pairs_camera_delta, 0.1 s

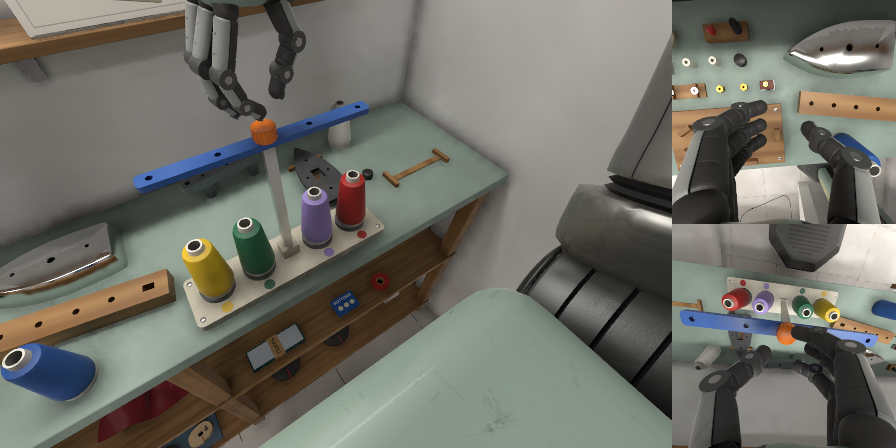R -85 -144 329, -4 63 78, -71 53 -46, 38, tips 0 -24 144, 23 17 145, 0 32 147, -23 16 144. L -541 129 317, -12 39 91, 91 -32 26, 39, tips 0 29 145, 23 -28 146, 0 -28 146, -23 -28 147. Base. Camera 482, 0 -63 -78

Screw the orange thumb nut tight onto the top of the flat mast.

R: position x=+0 y=-24 z=+7 rotation rx=-1.1 ry=-4.9 rz=+4.3 grip=+22 thumb thumb_x=+0 thumb_y=-15 thumb_z=+1 index index_x=+0 index_y=+18 index_z=+1 middle middle_x=+0 middle_y=+10 middle_z=-1 ring ring_x=+0 ring_y=+19 ring_z=+2 | L: position x=+0 y=+0 z=+0 grip=+1 thumb thumb_x=+0 thumb_y=+0 thumb_z=+0 index index_x=+0 index_y=+0 index_z=+0 middle middle_x=+0 middle_y=+0 middle_z=+0 ring ring_x=+0 ring_y=+1 ring_z=+0 | base forward=+0 left=+0 turn_left=+0.0
